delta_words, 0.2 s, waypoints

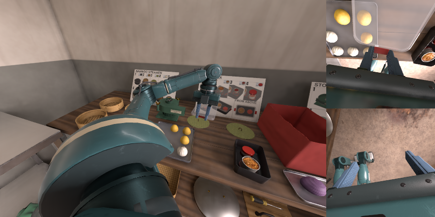R 458 282 -302, 0 100 0, 42 0 -91, 110. L 188 300 441, -8 98 -16, 87 -1 -50, 31. Base. Head 65 30. Camera 457, 0 50 87, 100 0 0

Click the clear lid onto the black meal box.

R right 0 L right 66 down 19 near 65 tipaway 0 close 9 B500500500
